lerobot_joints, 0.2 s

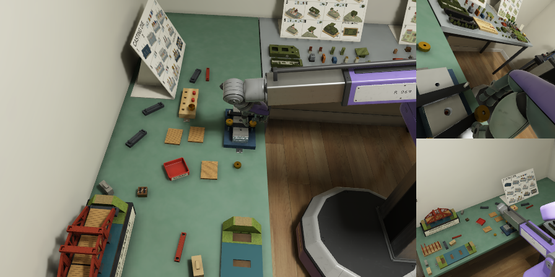R joints 1 80 203 -20 -111 145, 636 -84 79, 0 0 -100, -85 -53 0, 37, tips 14 22 122, 24 74 123, 6 74 122, -8 31 77, -18 32 68. Torso joints 702. Base. Camera 758 807 975, 3 -66 -75, -100 -7 2
{"j1.pos": 1.2, "j2.pos": 79.8, "j3.pos": 202.8, "j4.pos": -20.3, "j5.pos": -110.7, "j6.pos": 145.1, "grip.pos": 40, "thumb_x.pos": 14.3, "thumb_y.pos": 21.6, "thumb_z.pos": 121.9, "index_x.pos": 24.0, "index_y.pos": 73.6, "index_z.pos": 123.1, "middle_x.pos": 5.9, "middle_y.pos": 73.7, "middle_z.pos": 122.4, "ring_x.pos": -8.4, "ring_y.pos": 30.8, "ring_z.pos": 76.9, "little_x.pos": -17.8, "little_y.pos": 31.6, "little_z.pos": 68.4, "t1.pos": 701.5, "forward.pos": 0.0, "left.pos": 0.0, "turn_left.pos": 0.0}

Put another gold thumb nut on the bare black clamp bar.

{"j1.pos": 0.5, "j2.pos": 81.1, "j3.pos": 196.0, "j4.pos": -22.2, "j5.pos": -110.9, "j6.pos": 141.3, "grip.pos": 40, "thumb_x.pos": 14.7, "thumb_y.pos": 22.0, "thumb_z.pos": 122.0, "index_x.pos": 24.1, "index_y.pos": 73.4, "index_z.pos": 122.9, "middle_x.pos": 5.9, "middle_y.pos": 73.7, "middle_z.pos": 122.4, "ring_x.pos": -8.3, "ring_y.pos": 30.6, "ring_z.pos": 77.3, "little_x.pos": -17.8, "little_y.pos": 32.6, "little_z.pos": 70.4, "t1.pos": 701.5, "forward.pos": -0.2, "left.pos": 0.0, "turn_left.pos": 0.0}
